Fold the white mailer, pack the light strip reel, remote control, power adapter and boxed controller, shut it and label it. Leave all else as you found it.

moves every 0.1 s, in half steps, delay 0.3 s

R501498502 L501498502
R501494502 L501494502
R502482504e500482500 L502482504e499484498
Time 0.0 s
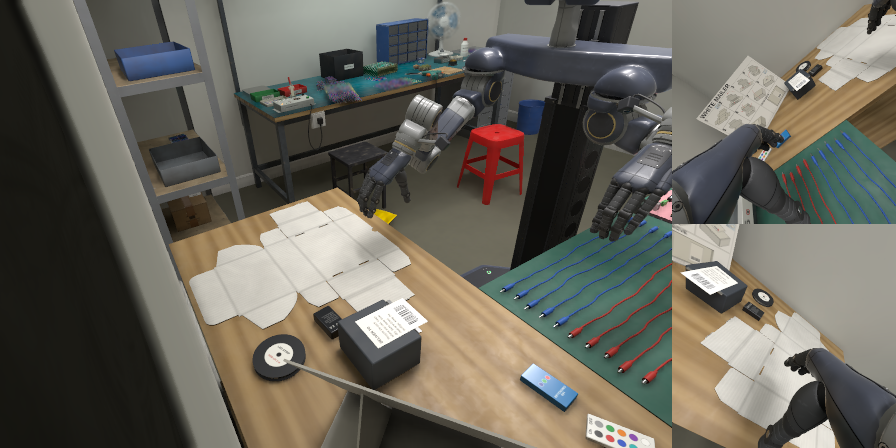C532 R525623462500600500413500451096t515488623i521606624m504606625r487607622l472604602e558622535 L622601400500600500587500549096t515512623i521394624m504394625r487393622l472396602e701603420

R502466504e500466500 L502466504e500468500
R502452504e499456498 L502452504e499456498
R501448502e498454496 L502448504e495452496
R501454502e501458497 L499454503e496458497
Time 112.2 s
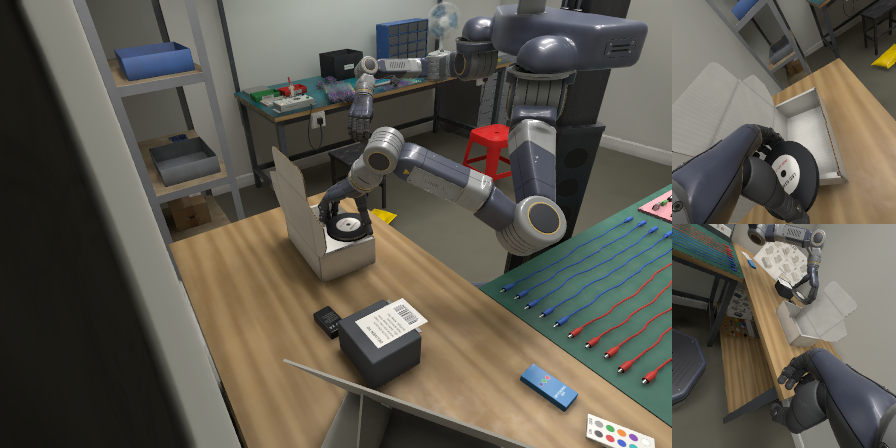C532 R517619571498600492478492403029t515525624i521569626m504568625r487569621l472571609e588580636 L498622444500600500572500431096t514512623i521401625m504399625r487402622l472406608e581602400

L469516554501522502500e450492530
L489504519501508502500
L502498499
hold
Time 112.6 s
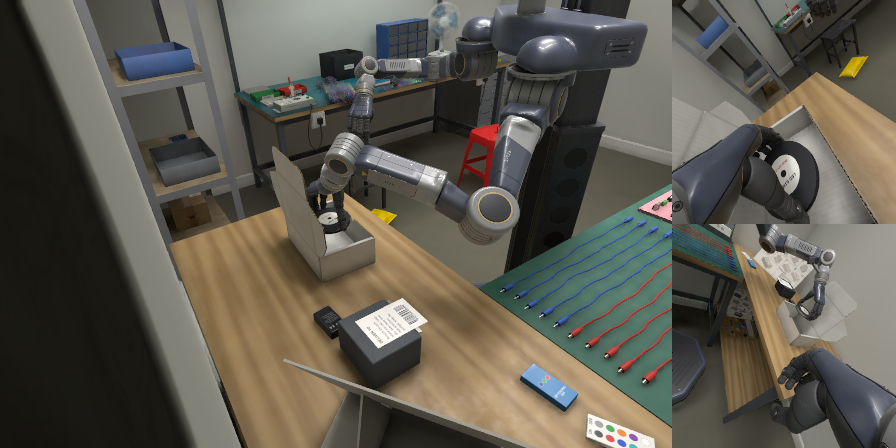C532 R517619571498600492478492403029t515525624i521569626m504568625r487569621l472571609e588580636 L487628463500600500550500413096t514512623i521401625m504399625r487402622l472406608e564600407

hold
hold
hold
L501500497t501477505m501508501r500503500
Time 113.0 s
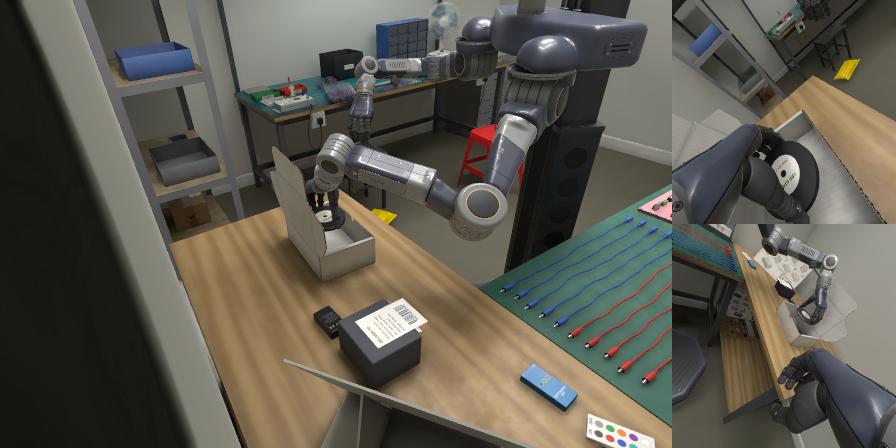C532 R517619571498600492478492403029t515525624i521569626m504568625r487569621l472571609e589580636 L485629465500600500546501411096t514512623i521401625m504399625r487402622l472406608e561599409

hold
L502498499
hold
hold
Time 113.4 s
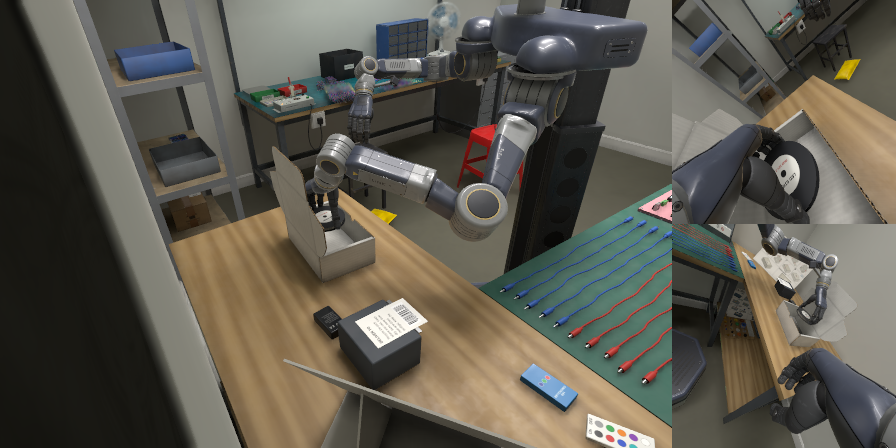C532 R517619571498600492478492403029t515525624i521569626m504568625r487569621l472571609e589580636 L485629465500600500546501411096t515512623i521401625m504399625r487403622l472406608e562599409

L504524500
L505550502497502499500
L504560500t499477504r501503501
L503562501500500500500
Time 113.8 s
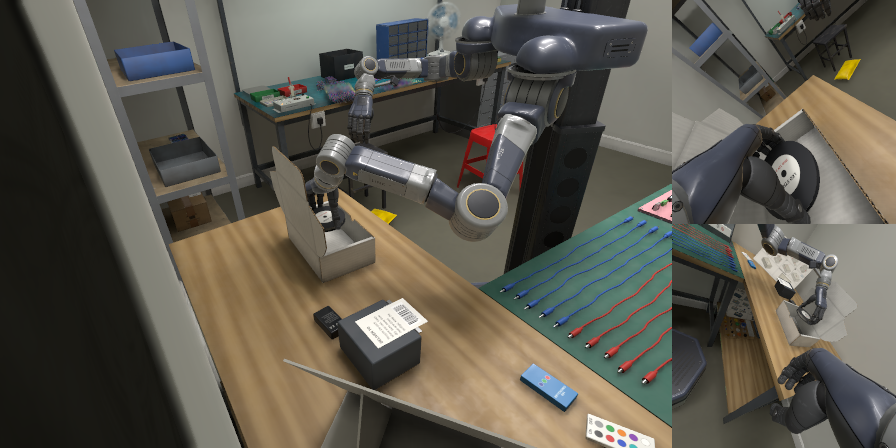C532 R517619571498600492478492403029t515525624i521569626m504568625r487569621l472571609e589580636 L485629465499600500546501411096t515512623i521401625m504399625r487403621l472406608e561599409

L502560499e512522510
L502554499e509516509
L504544498t498477504r500502500e506514508
L502532499
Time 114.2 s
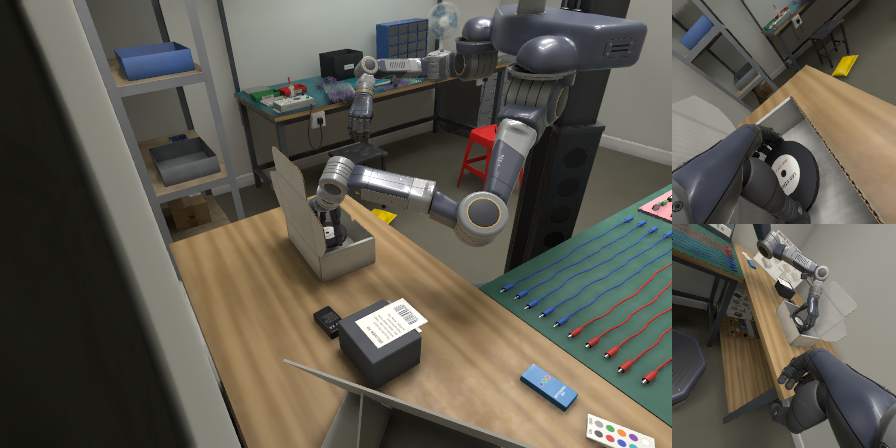C532 R517619571498600492478492403029t515525624i521569626m504568625r487569621l472571609e589580636 L486643465500600500546500411096t515512623i521401625m504399625r487403622l472406608e564605411

L502518499
hold
hold
Lt499483504i500510502m500506500
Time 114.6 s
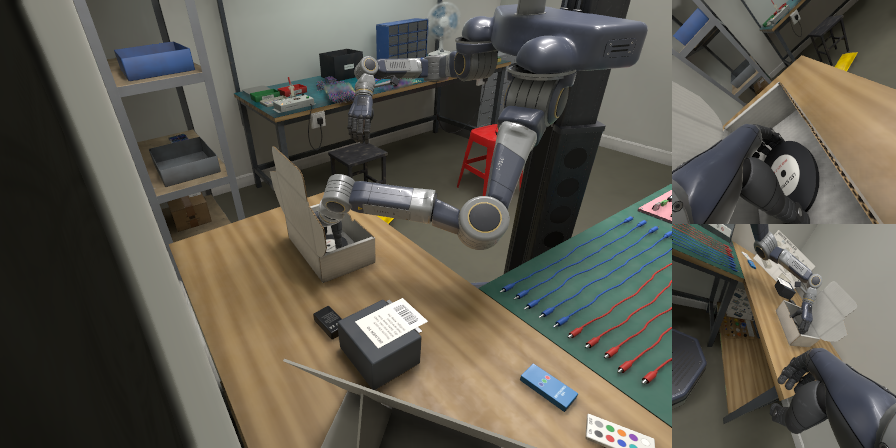C532 R517619571498600492478492403029t515525624i521569626m504568625r487569621l472571609e589580636 L486652465500600500546500411096t514512623i521401625m504399625r487402622l472406608e566608413

Lt500494502i500503501m500502500r500501500
Lt500501500i500499500m500499500r500499500l500499500
Lt500502499i500498500m500498500r500497500l500498499
Lt500503498i500497500m500496500r500496500l500497499
Lt500504497i500497500m500495500r500495500l500495498
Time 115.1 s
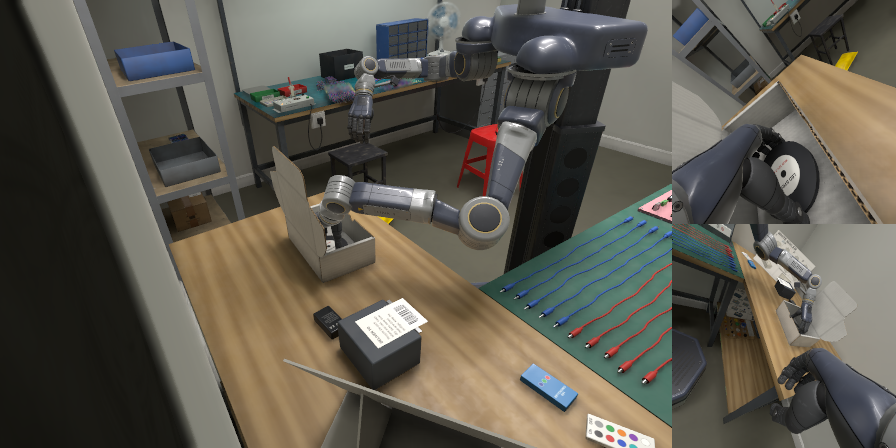C532 R517619571498600492478492403029t515525624i521569626m504568625r487569621l472571609e589580636 L486653465500600500546500411096t514513623i521401625m504399625r487403622l472406608e566609413

Lt500505497i500491497m500493498r500490498l500491495
Lt501501499i500493497r500491498l500491495
Lt501498501l500492495
hold
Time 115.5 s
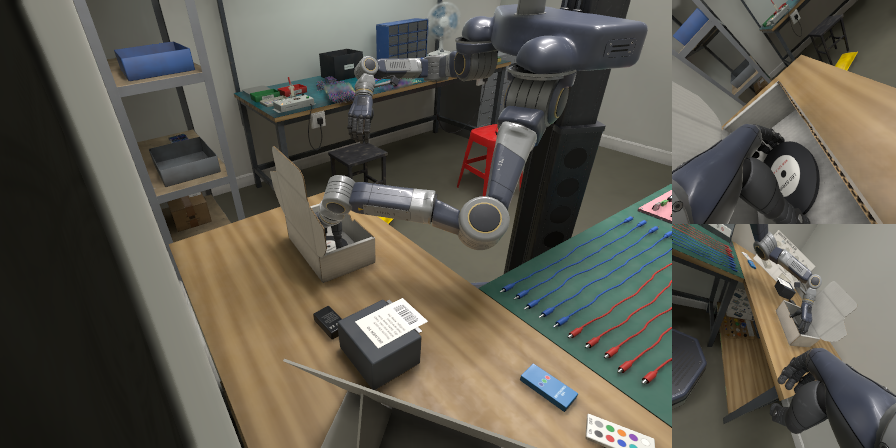C532 R517619571498600492478492403029t515525624i521569626m504568625r487569621l472571609e589580636 L486653465500600500546500411096t514516621i521397625m504395625r487398622l472404606e566609413

L502496499l500496498
L502482499
L502464499l499497498
L502438499l499497498
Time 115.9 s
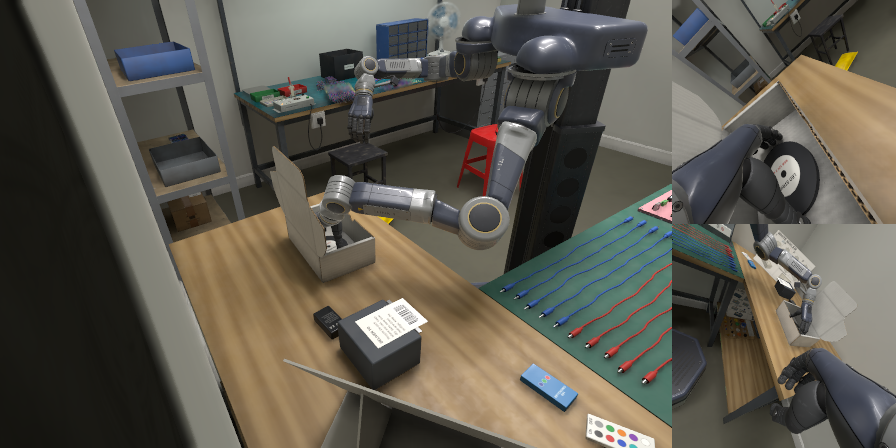C532 R517619571498600492478492403029t515525624i521569626m504568625r487569621l472571609e589580636 L486653465500600500546500411096t515516620i522390622m504390623r487389620l473397603e566608413

L503416501
L503406501e477458482
L508408498e481458480
L530424485e506474477
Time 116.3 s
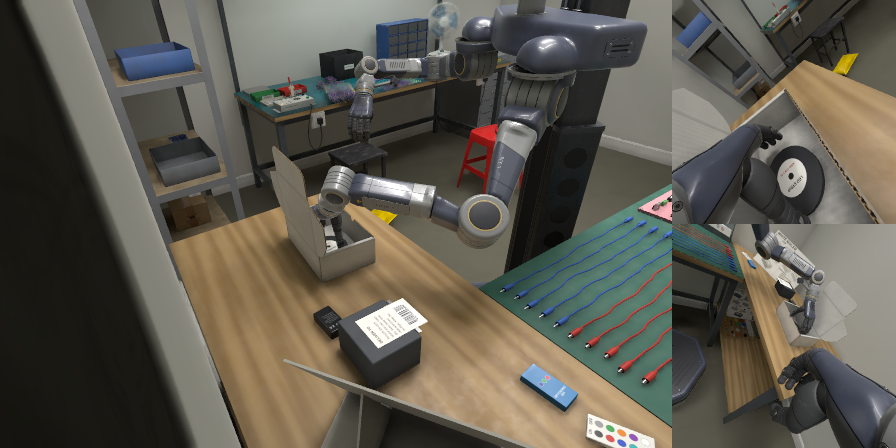C532 R517619571498600492478492403029t515525624i521569626m504568625r487569621l472571609e589580636 L486645465500600500546500411096t515516621i522390622m504390623r487389620l472393600e565606412

L555444472500498500500e532492470
L573466463e555506467
L577484461502498499500
L550496475
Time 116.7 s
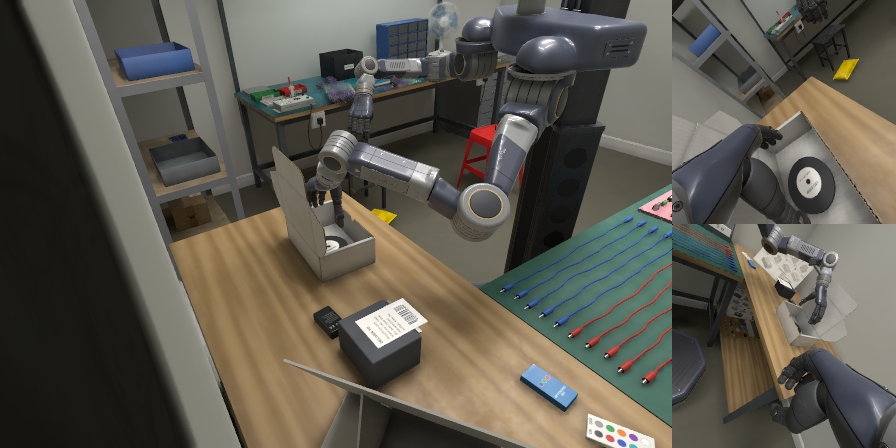C532 R517619571498600492478492403029t515525624i521569626m504568625r487569621l472571609e589580636 L488626464500600499546500411096t515516621i522390622m504390623r487389620l472392600e563599407

hold
hold
hold
hold
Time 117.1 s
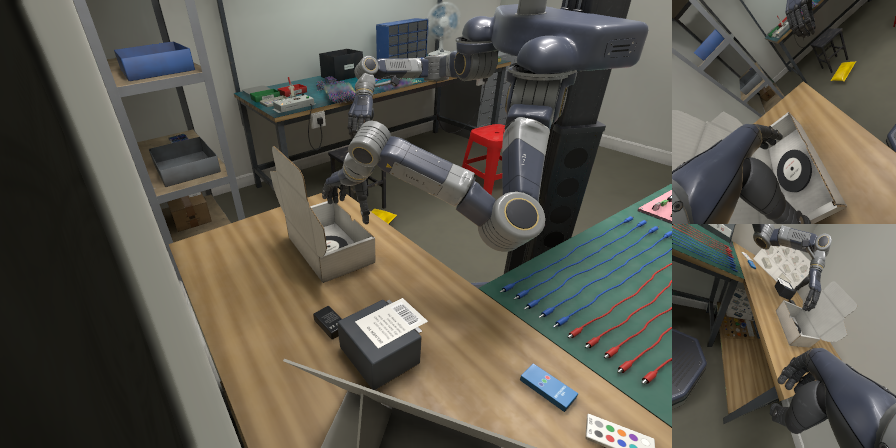C532 R518619571498600492478492403029t515525624i521569626m504568625r487569621l472571609e589580636 L502621457499600500548501412096t515516621i522390622m504390623r487389620l472392600e575601402

B500500506
B500499515
B500497526
B500497536
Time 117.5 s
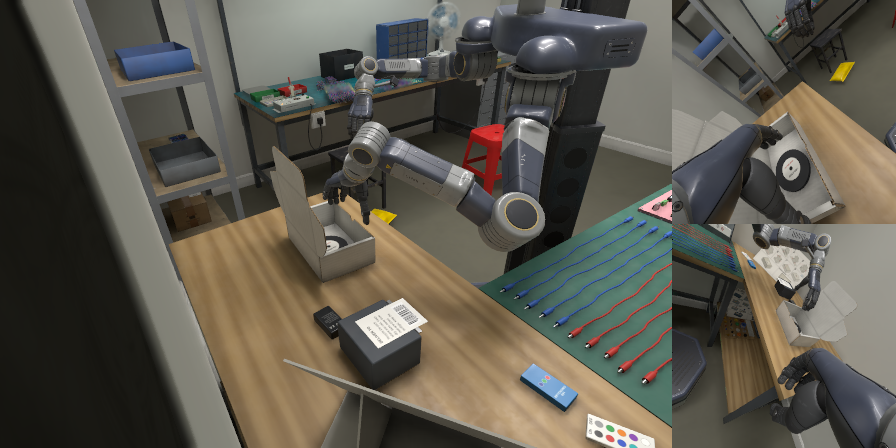C532 R517619571498600492478492403029t515525624i521569626m504568625r487569621l472571609e588580636 L502621457500600500547500412096t515516621i522390622m504390623r487389620l472392600e575601402

B501496545
B501495554
B501495562
B501495567
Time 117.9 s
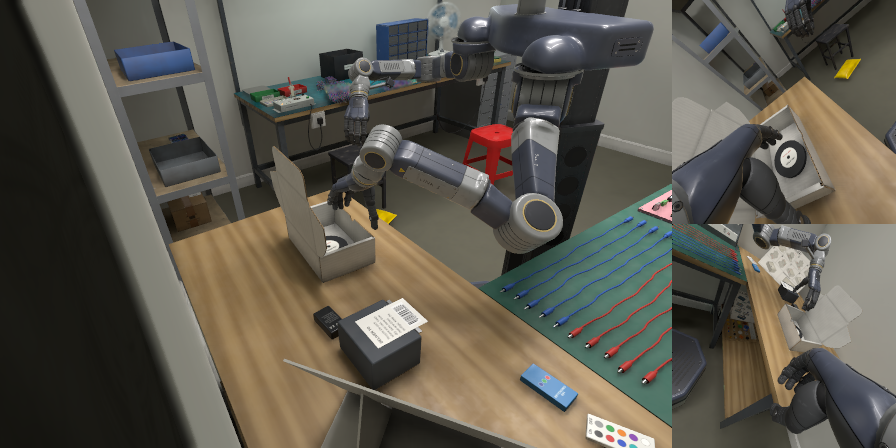C532 R513619564499600492485492401029t515525624i521569626m504568625r487569621l472571609e579580634 L506621449500600500554500416096t515516621i522390622m504390623r487389620l472392600e583601399

B501494572
B500494575
B501494577
B501493578
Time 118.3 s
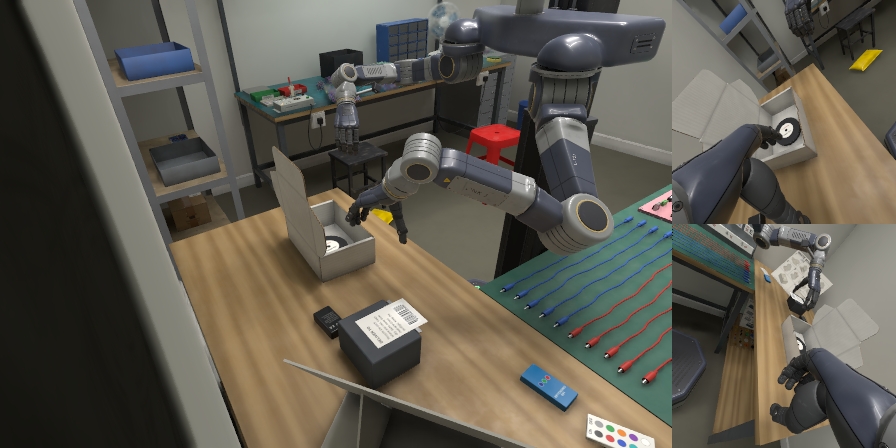C532 R505619545500600492504492400029t515525624i521569626m504568625r487569621l472571609e557580626 L519621431500600500569500427096t515516621i522390622m504390623r487389620l472392600e604601396

B501493577
B501494573
B501494569
L503498501 B500495564
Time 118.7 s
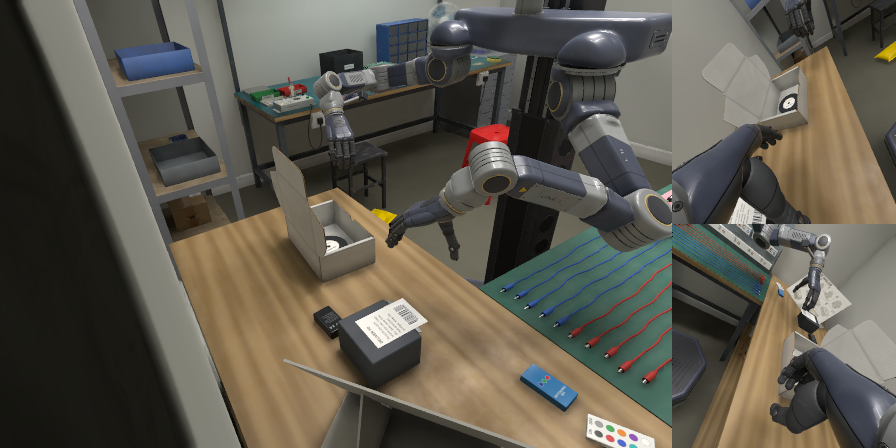C532 R500619519502600492527492404029t515525624i521569626m504568625r487569621l472571609e531580610 L541621412500600500584500445096t515516621i522390622m504390623r487389620l472392600e631601398

B500496557
B501496548
B501496539
B500497530
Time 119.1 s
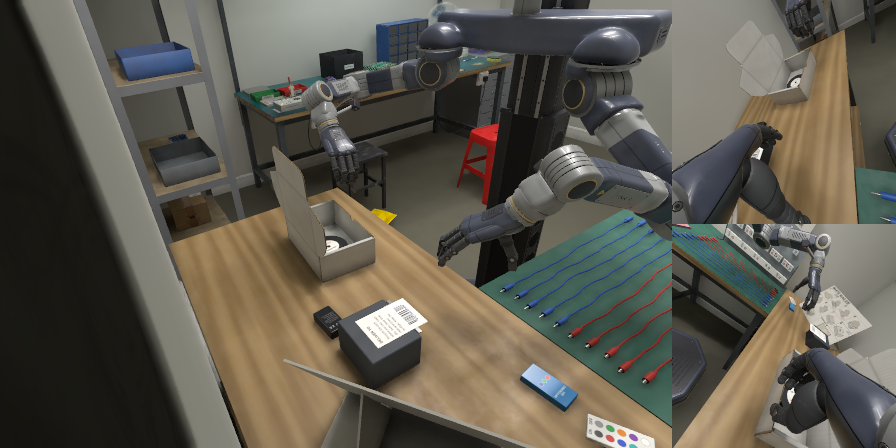C532 R500619496504600493547492412029t515525624i521569626m504568625r487569621l472571609e512580591 L564621399500600500594500465096t515516621i522390622m504390623r487389620l472392600e655601405

B500499519
B500500509
hold
hold
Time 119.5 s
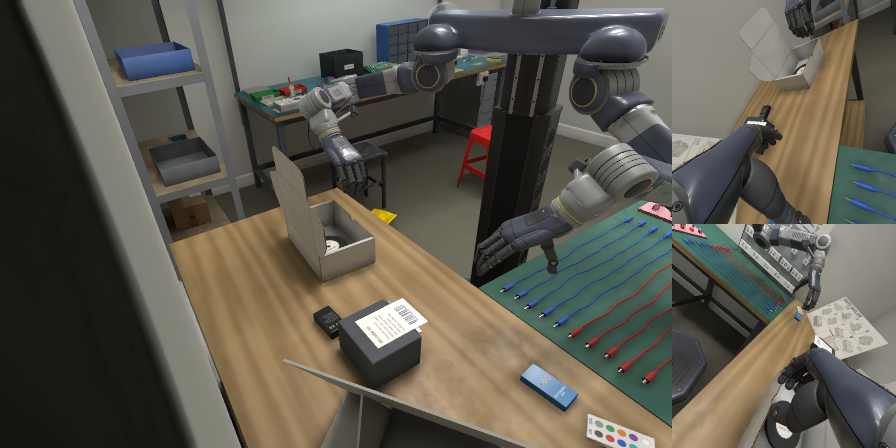C532 R503619482505600493558492419029t515525624i521569626m504568625r487569621l472571609e502580578 L578621394500600500597500477096t515516621i522390622m504390623r487389620l472392600e668601412

hold
L508506476500484500500t500495503i499507503m500506502r500508502l500507504
L514514448500468500500t500490504i499513504m500512503r500513502l500511506
L516516440500462500500t500489503i500512503m500511502
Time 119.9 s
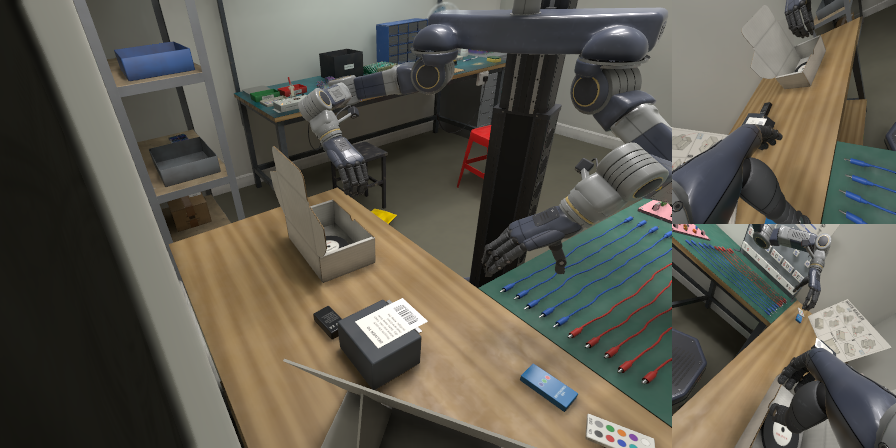C532 R504619480505600493559492420029t515525624i521569626m504568625r487569621l472571609e501580576 L581621394500600500598500478096t515516621i522390622m504390623r487389620l472392600e670601413

L516518440500462500500t500490502i500509501m500511501r500512500l500504502
L515516441498462501500t500495500i500511500m500511500r500512500
L515516441498462501500t500497500i500511500m500511500r500510500
L516516443500462500500t500490500i500503500m500504500l500491495e503498501
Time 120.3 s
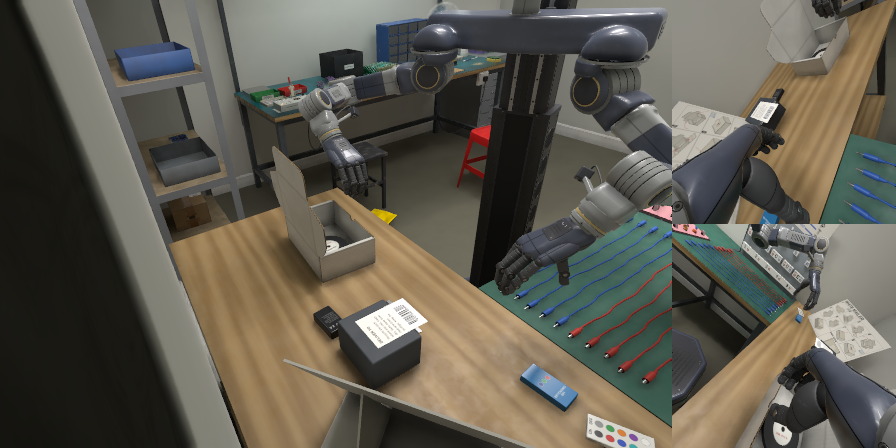C532 R504619480505600493559492420029t515525624i521569626m504568625r487569621l472571609e502580576 L583624385500600500600500498092t515507624i521401626m504400626r487401622l472401605e671602414

L516516443500464500500t500490500i500503500m500504500e502496499
L516516440498464501500t500496501m500501500e496500497
L515516441498462501500t499500500i500502500m500503500l500500501e494502496
L513516442497462499500t500498500m500501500l500508505
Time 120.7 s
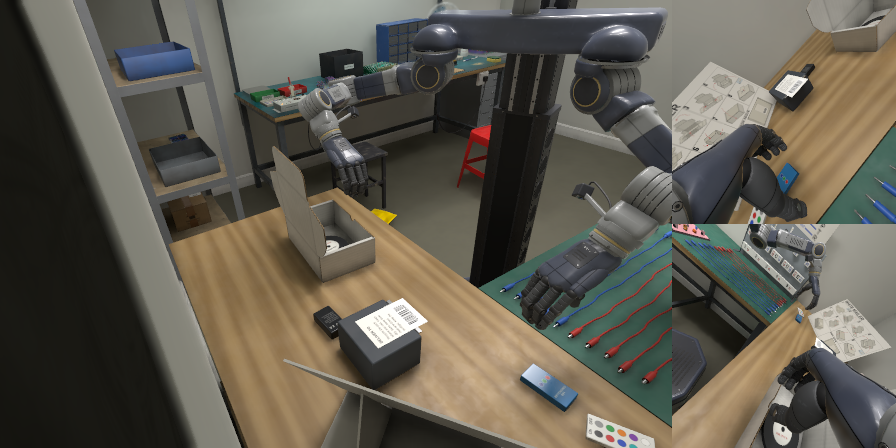C532 R504619480505600493559492420029t515525624i521569626m504568625r487569621l472571609e502580576 L586628371500600501596500527072t515500625i521413626m504412626r487413622l472400604e672603415

L515516441499464498500t500489499i500504500m500503499l501515508
L516516443500464500500t500499500i500501500m500501500l500503502
L516516443498462501500t500500499i500501500m500501500l500504502
L516516443498462501500t500503500i500499500m500499500l500508502
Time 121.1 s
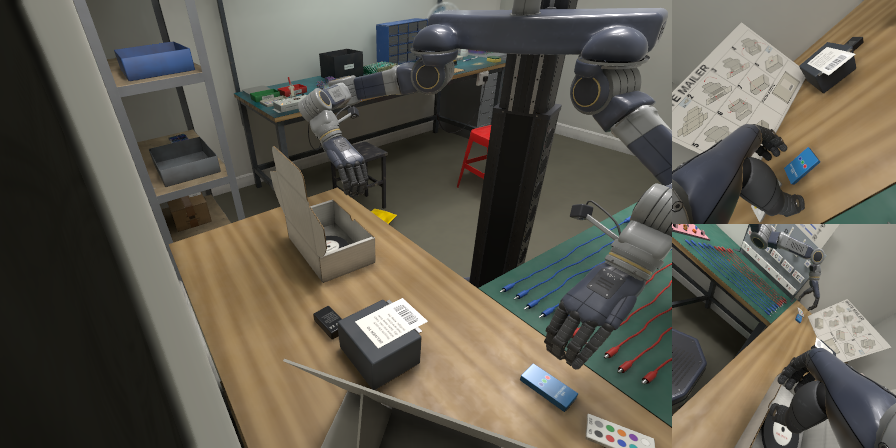C532 R504619480505600493559492420029t515525624i521569626m504568625r487569621l472571609e501580576 L589632358500600500585500553065t515494625i521414626m504414626r487414622l472396603e671603415

L515514441497462499500i500499500
L515514441499462498500
L513514446500466500500e477484482
L509510469498480501500
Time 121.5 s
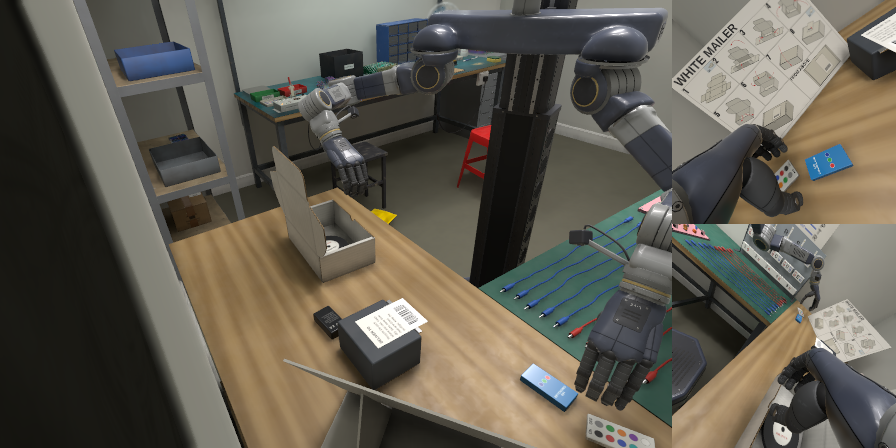C532 R504619480505600493559492420029t515525624i521569626m504568625r487569621l472571609e501580576 L592636344500600501566500575060t515491624i521416626m504415625r487414622l472407608e667603413

hold
hold
L501498502
hold
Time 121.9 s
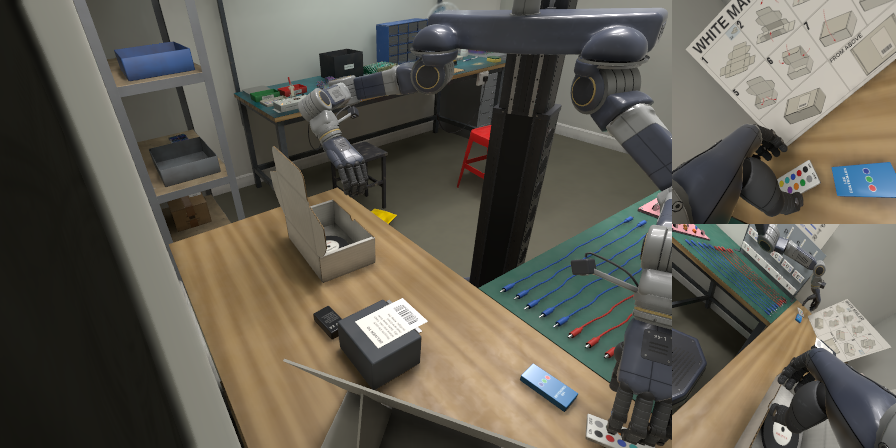C532 R504619480505600493559492420029t515525624i521569626m504568625r487569621l472571609e502580576 L594639333500600500547500588062t515491625i521415626m504415625r487414622l472412609e663600410

L503502501
L513522495
L522542491
L519546493
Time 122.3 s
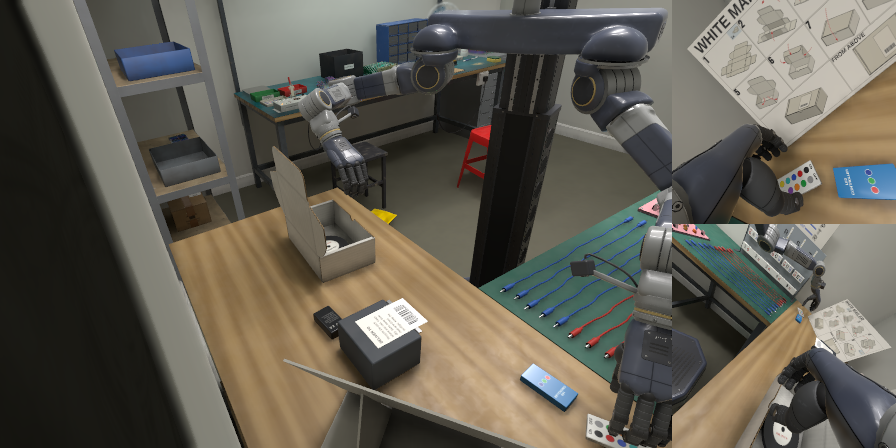C532 R504619480505600493559492420029t515525624i521569626m504568625r487569621l472571609e502580576 L594639333500600500547500588062t515491625i521415626m504414625r487414622l472412609e663600410

L510542497
L503538501
L501536502499500498500
L501522502
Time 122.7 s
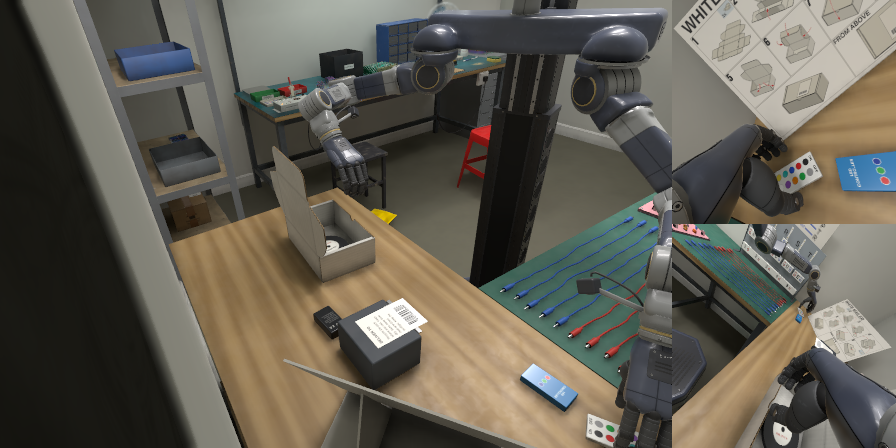C532 R504619480505600493559492420029t515525624i521569626m504568625r487569621l472571609e502580576 L598647331500600500547500588062t515491625i521415626m504414625r487414622l472412609e664603412

hold
hold
R473500536504506498500 Lt500493500i500508500m500508500r500508500l500510500
R445500568506514499500e524494539 Lt500490500i500511500m500512500r500512500l500514500
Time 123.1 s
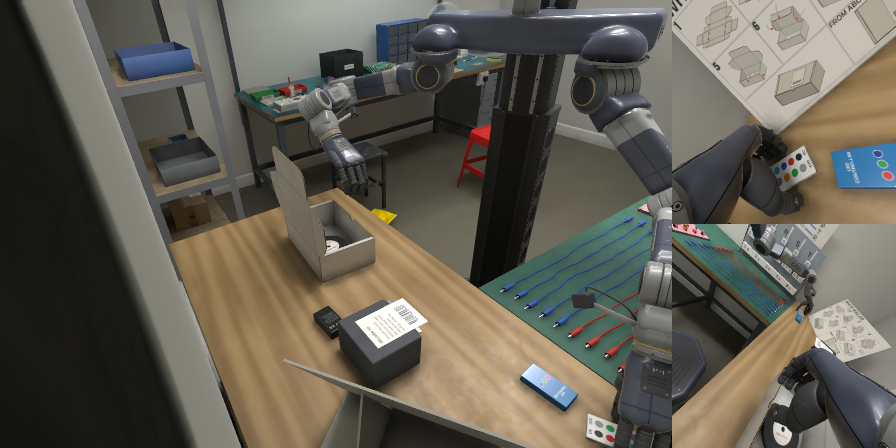C532 R504619480505600493559492420029t515525624i521569626m504568625r487569621l472571609e502580576 L598653331501600499547500588061t515491625i521415626m504415625r487414622l472412609e662606413

R436498582506516499500e527486544 Lt500489500i500511500m500512500r500512500l500513500
R436498582508516498500e523486536 L501496502t500490500i500512500m500512500r500512500l500512500
R437500579508516498500e523492531 L501470502t500490500i500512500m500511500r500511500l500506500
R437500579508516498500e516486523 L497438504t500499499i500501499m500500499r500503500l501500500
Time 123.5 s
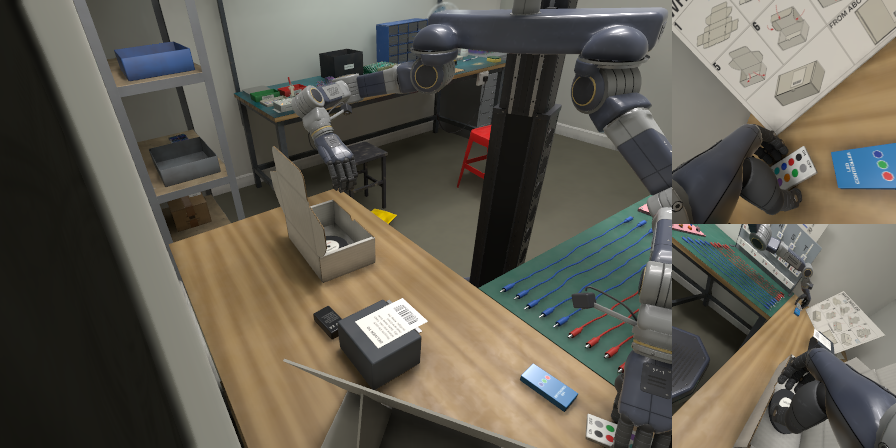C532 R496619490505600496553494416029t515525624i521569626m504568625r487569621l472571609e505580581 L598653331500600500547500588047t515485625i521422626m504424625r487423622l472424609e662606413

R438500581508514498500e512482519 L487428518500502500500t500492498i500500498m500499498
R442500575508514498500e509486513 L472436537500504500500t501487497i500501498m500499498e505482488
R465500545 L451460559500508500500t501489498i500504499m500502499e498494496
R489498517 L439482574502510499500t500489498i500508499m500506499r501503499l500502500e487508502
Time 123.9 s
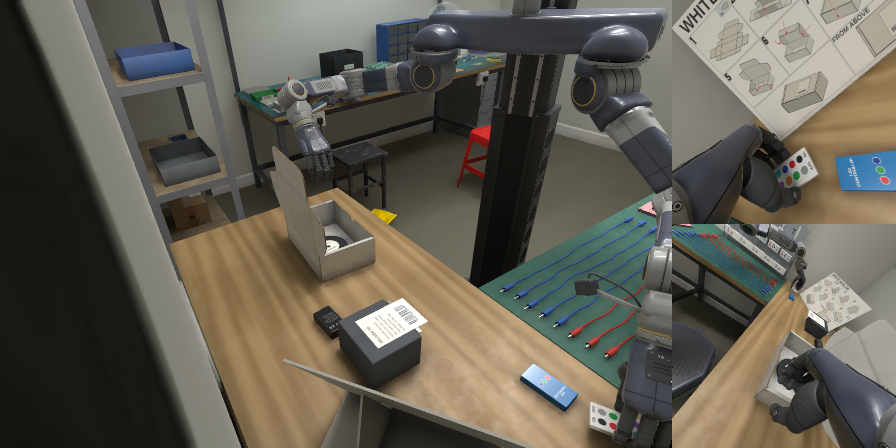C532 R482619508507600501543498410029t515525624i521569626m504568625r487569621l472571609e510577589 L597645332501600499547500588041t515484625i521428626m504428626r487432622l472430609e663604412

L433494579503510501500t500490499r501504499e481512503
L433494579501510502500r500503499e480510501
L433494579500512500500i500506499e475510499
R503500501500502500500 L434494581500512500500t500491499i500505500m500504500l500503500e470508498
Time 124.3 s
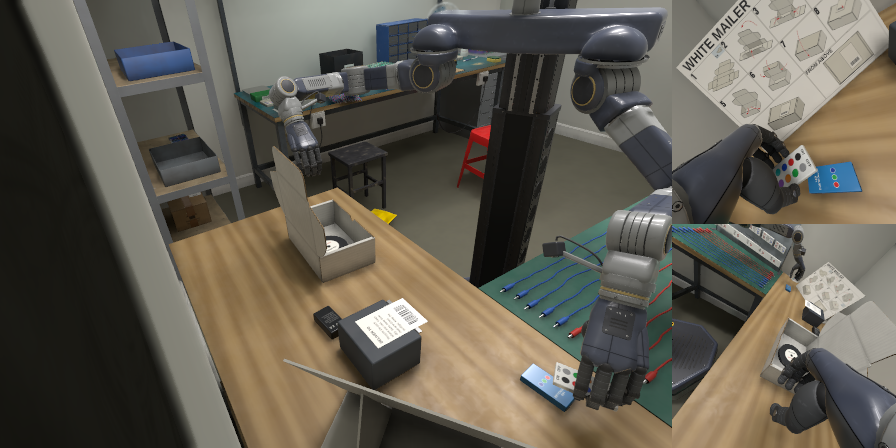C532 R475619516508600503538500408029t515525624i521569626m504568625r487569621l472571609e511575591 L586638346501600500552500585039t515481624i521427625m504427625r487431622l473430609e663603411

L434494581500512500500t500494499i500504500m500504500e467504497
R502500499500500500500 L439494574500510500500t499500501i500501501m500503501r500502501e466502495
L467496541t500503501i500497501m500499501
L494498510t500498500i500500501m500499500
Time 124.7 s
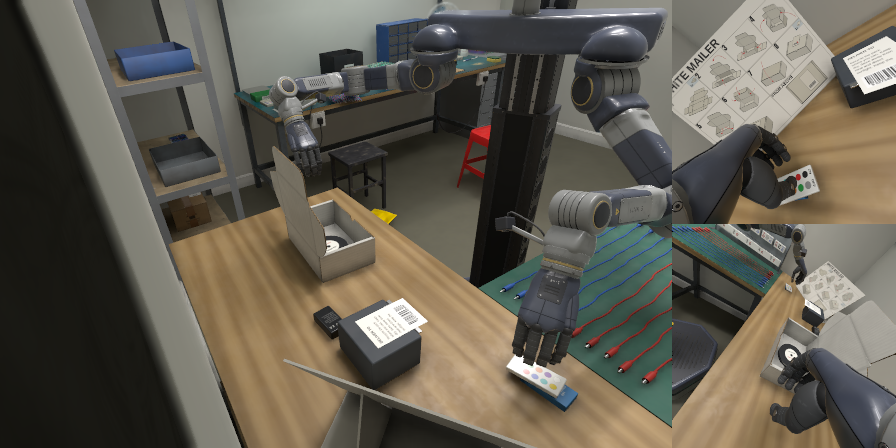C532 R475619516508600503537500407029t515525624i521569626m504568625r487569621l472571609e512575591 L570636363500600499559500581020t515470623i521435624m504433624r487434621l473433609e658605412

R504496500 Lt500501500i500499500
Lt500497500i500502500m500502500
Lt500501501
L504500500t500501500i500501500m500499500
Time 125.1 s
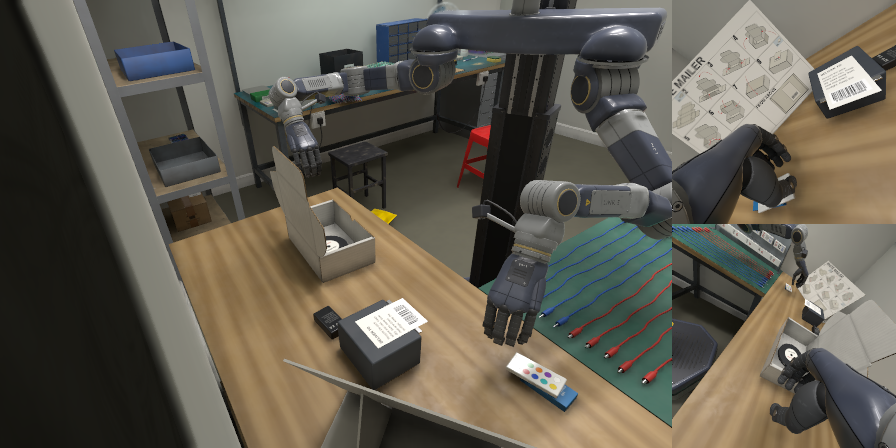C532 R475619516508600503538500407029t515525624i521569626m504568625r487569621l472571609e511575591 L564636371501600499562500579019t515469623i521435625m504434625r487436622l473434609e654606411

L521502485500504500500t500506501i500495501m500494501r500495500l499496501
L542504467500510500500t500515501i500486501m500486501r500488500l499486501
L553506459501512502500t500520500i500481500m500482500r500485500l500483500
L552506460501512502500t500517499i500485499m500486499r500484500
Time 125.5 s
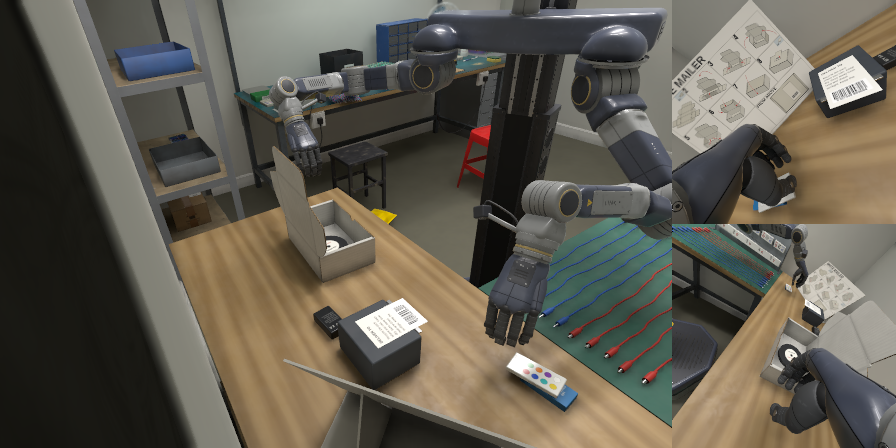C532 R475619516508600503538500407029t515525624i521569626m504568625r487569621l472571609e511575591 L564636371500600500562500578019t515470624i521436625m504434625r487436622l473434609e654606411

L534504474501508502500t500510499l501494499
Lt500504500m500497500l501497500
Li500499500l500497500
Ll500497500
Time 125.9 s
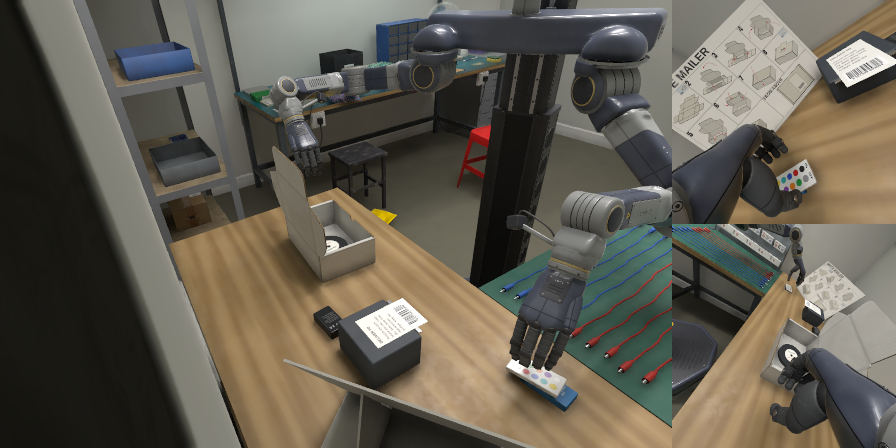C532 R475619516508600503538500407029t515525624i521569626m504568625r487569621l472571609e511575591 L575637362500600500569500573058t515490624i521416625m504416625r487417622l472417610e661606413

hold
hold
L505520497500502500500e504502503
L506542495e505508509
L506544495
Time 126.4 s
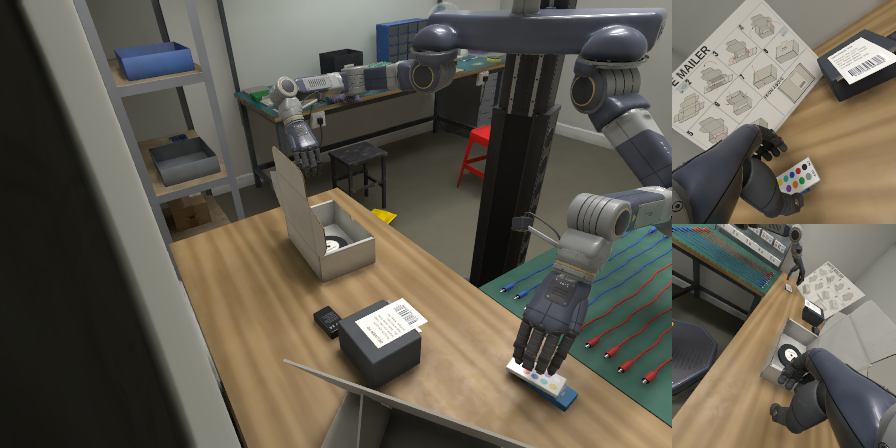C532 R475619516508600503538500407029t515525624i521569626m504568625r487569621l472571609e511575591 L575638362500600500569500572063t515492624i521415625m504414625r487414622l473412609e662606413

L504536498
L502532499
L503528501
L503518501
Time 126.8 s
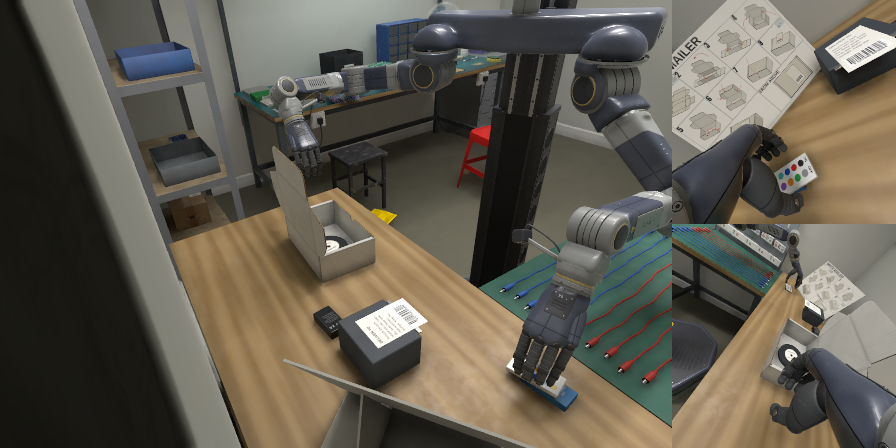C532 R475619516508600503538500407029t515525624i521569626m504568625r487569621l472571609e511575591 L576644361500600500570500572063t515492624i521415625m504414625r487414622l473412609e663608415

hold
hold
hold
hold
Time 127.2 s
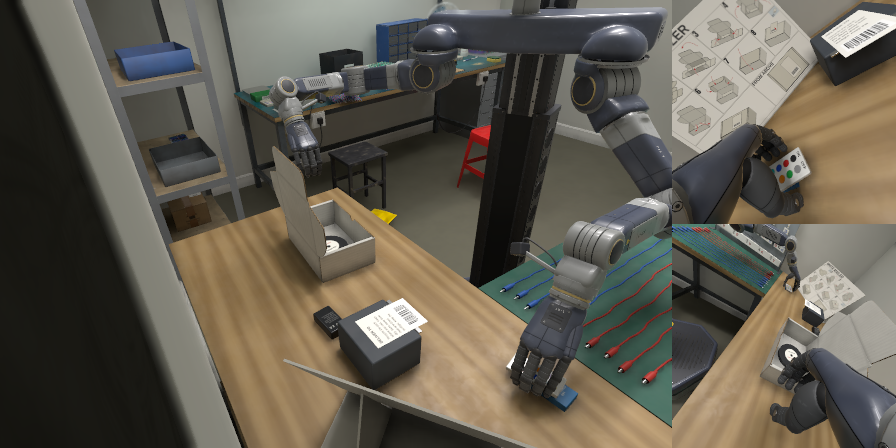C532 R475619516508600503538500407029t515525624i521569626m504568625r487569621l472571609e511575591 L576651360500600500570500572063t515492624i521415625m504414625r487414622l473412609e662610417

Lt500495500i500504500m500504500r500504500l500503500
Lt500488500i500512500m500512500r500512500l500511500
L501498502t500488500i500512500m500512500l500511500
Lt500489500i500512500m500512500r500512500l500510499
Lt500494500i500512500m500512500r500513500l500510500
L502498499t500498499i500501499m500500499r500501499l500505500
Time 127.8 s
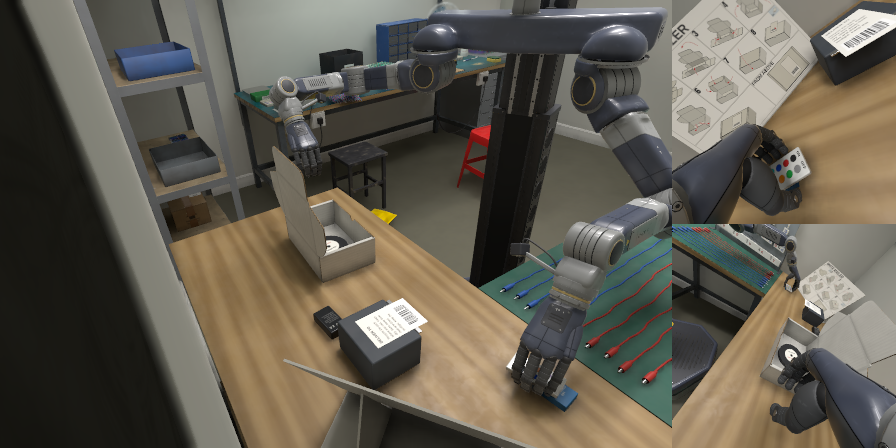C532 R475619516508600503538500407029t515525624i521569626m504568625r487569621l472571609e511575591 L576651360500600500570500572047t515485624i521423625m504422625r487422622l473420610e662610417

Lt500490498i500501499m500498499r501501499
Lt500483497i500503499m501498499r501499499
Lt500484497i500505499m501501499
Lt499485497i500509498m500505499l500502500
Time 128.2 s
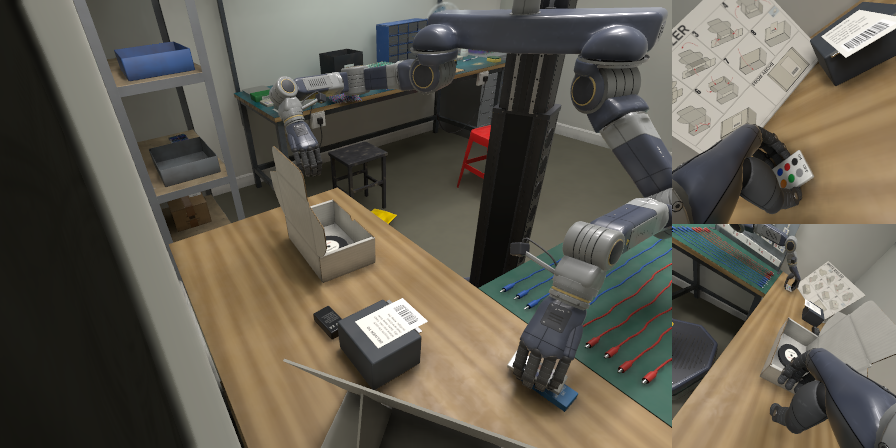C532 R475619516508600503538500407029t515525624i521569626m504568625r487569621l472571609e511575591 L576650360500600500570500572041t516485625i521429625m504428625r487429622l473430609e662610417

Lm500506499
hold
L503496501m500505499
L503490501
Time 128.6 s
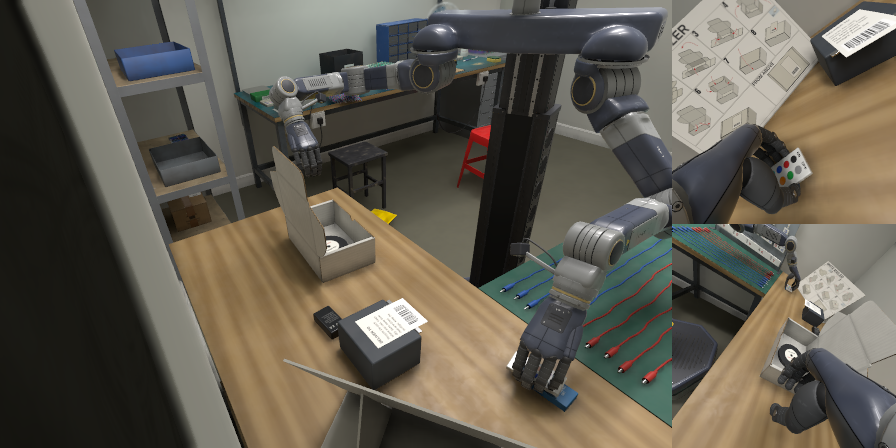C532 R475619516508600503538500407029t515525624i521569626m504568625r487569621l472571609e511575591 L576650360500600500570500572039t516481624i521427625m504427625r488427622l473430609e662610417

L503480501
L501464502
L501452502
L501444502e502474479
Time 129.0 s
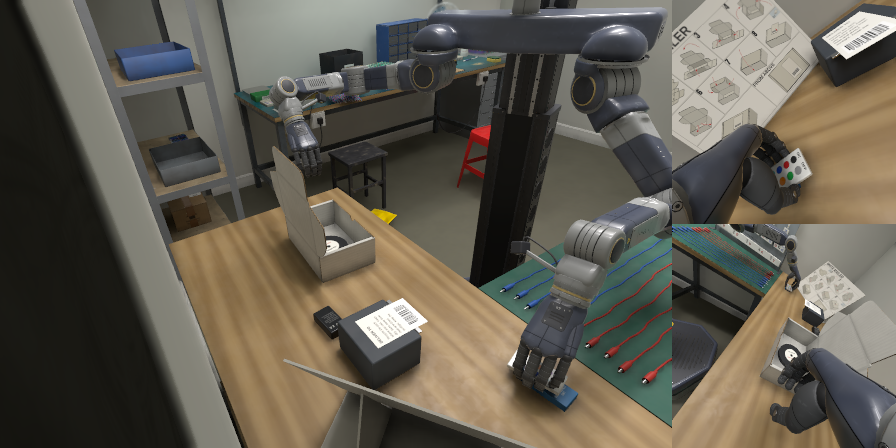C532 R475619516508600503538500407029t515525624i521569626m504568625r487569621l472571609e511575591 L576649360500600500570500572039t516481624i521427625m504427625r488427622l473431609e662610417

L503442501
L503462501
hold
hold
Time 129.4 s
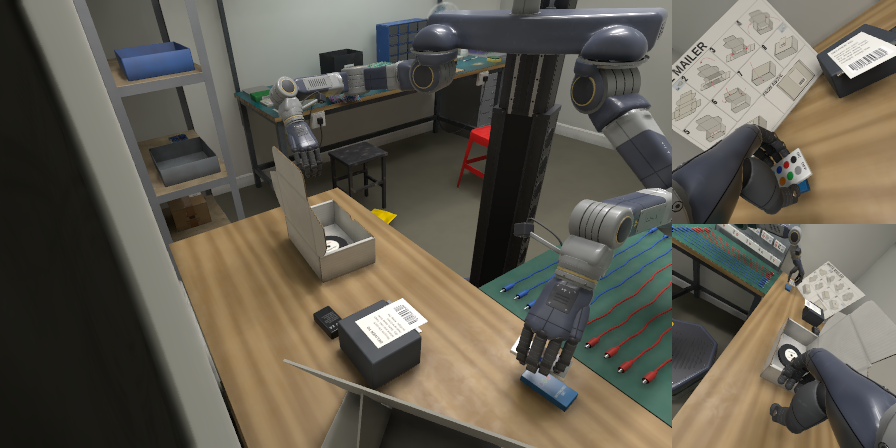C532 R475619516508600503538500407029t515525624i521569626m504568625r487569621l472571609e511575591 L576638361500600500570500572039t516481624i521427625m504427625r488427622l473431609e663606414

hold
L471496535500504500500
L440492571500506500500
L426492585500508500500e458502492
L426492585500508500500e454498490
